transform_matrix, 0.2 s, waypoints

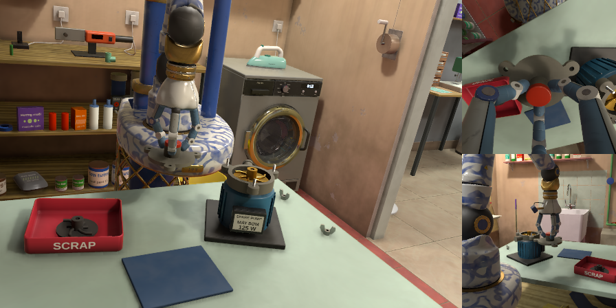R 404 -65 156, 1 -1 -100, 71 70 0, 30, tips 0 -24 146, 20 12 146, -19 11 145. Base. Camera 1257 -263 486, -87 34 -35, 31 94 14
matrix: -0.699 0.715 0.006 0.404 0.715 0.699 -0.006 -0.065 -0.009 0.000 -1.000 0.156; gripper: 0.030; thumb: 0.000 -0.024 0.146; index: 0.020 0.012 0.146; middle: -0.019 0.011 0.145
base: 0.000 0.000 0.000

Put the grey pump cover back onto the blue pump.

matrix: -0.697 0.717 0.004 0.421 0.717 0.697 -0.006 -0.036 -0.007 -0.001 -1.000 0.196; gripper: 0.016; thumb: 0.000 -0.011 0.140; index: 0.005 0.001 0.138; middle: -0.004 0.002 0.137
